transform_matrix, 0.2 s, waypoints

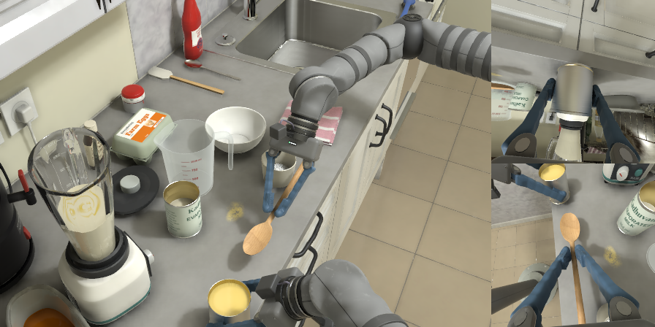R 605 -103 981, 26 57 -78, 91 -42 0, 9. L 681 119 950, 70 -24 -67, 33 94 0, 74. Camera 616 619 1763, 5 -74 -67, -100 -7 0
right matrix: 0.324 0.909 0.264 0.605 0.707 -0.418 0.571 -0.103 0.629 0.002 -0.778 0.981; gripper: 0.009
left matrix: -0.633 0.331 0.700 0.681 0.225 0.944 -0.243 0.119 -0.741 0.003 -0.672 0.950; gripper: 0.074

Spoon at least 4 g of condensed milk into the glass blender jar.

right matrix: 0.355 0.909 0.220 0.608 0.770 -0.418 0.482 -0.096 0.530 -0.002 -0.848 1.031; gripper: 0.000
left matrix: -0.633 0.330 0.700 0.681 0.222 0.944 -0.244 0.119 -0.741 0.001 -0.671 0.950; gripper: 0.068
